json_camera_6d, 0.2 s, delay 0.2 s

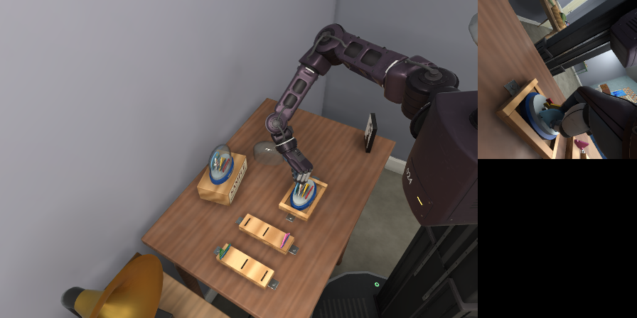R 183 76 1034, -6 87 49, 80 33 -50, 0, tips 11 36 103, 14 45 106, 5 38 52, -9 36 47, -19 35 43. Base. Camera 901, -9 -65 -75
{"arm": {"position": [0.183, 0.076, 1.034], "rotation": [0.603, -0.359, 0.713, 0.796, 0.334, -0.505], "gripper": 0.000, "thumb": [0.011, 0.036, 0.103], "index": [0.014, 0.045, 0.106], "middle": [0.005, 0.038, 0.052], "ring": [-0.009, 0.036, 0.047], "little": [-0.019, 0.035, 0.043]}, "base": [0.000, 0.000, 0.000]}

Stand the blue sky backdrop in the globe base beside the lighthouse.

{"arm": {"position": [0.182, 0.082, 1.042], "rotation": [0.602, -0.363, 0.711, 0.796, 0.336, -0.503], "gripper": 0.000, "thumb": [0.016, 0.059, 0.091], "index": [0.020, 0.016, 0.090], "middle": [0.005, 0.038, 0.053], "ring": [-0.009, 0.036, 0.047], "little": [-0.018, 0.035, 0.043]}, "base": [0.000, 0.000, 0.000]}
